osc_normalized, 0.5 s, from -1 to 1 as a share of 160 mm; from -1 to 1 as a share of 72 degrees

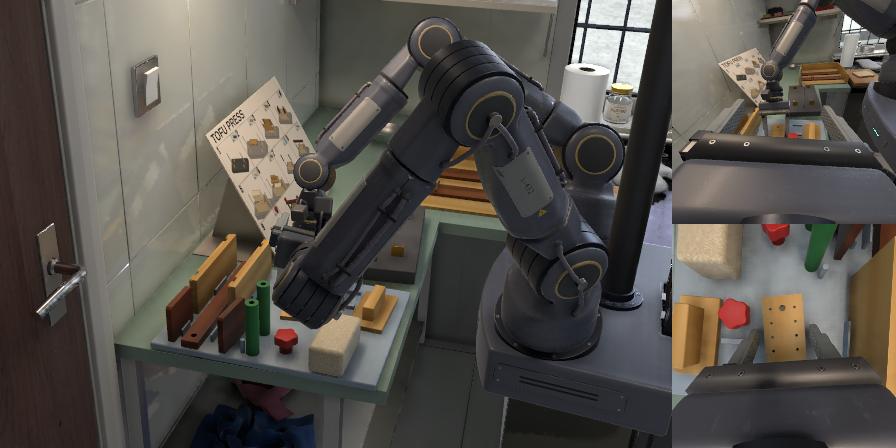R 493 86 829, -11 48 -87, 97 23 0, 71. L 395 239 1053, 29 -95 -11, -94 -27 -19, 110. Base. Camera 2 1231 1598, 32 -84 -45, -93 -37 3

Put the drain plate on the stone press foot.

[0.003, 0.000, 0.056, 0.000, 0.000, 0.000, 0.00, 0.000, 0.000, 0.000, 0.000, 0.000, 0.000, -1.00, 0.000, 0.000, 0.000]
